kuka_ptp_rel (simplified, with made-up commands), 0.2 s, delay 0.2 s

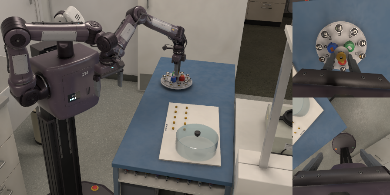R joints 166 10 -110 107 -52 69 -161, 305 37 1216, 0 0 -100, 0 -100 0, 110. L joints 21 128 -82 76 -42 46 86, 82 759 970, 0 0 -100, -39 92 0, 37. Torso joints 706. Base. Camera 1333 -785 1952, -60 61 -51, 71 71 1

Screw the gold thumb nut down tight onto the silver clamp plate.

L: GRIP(0.2)
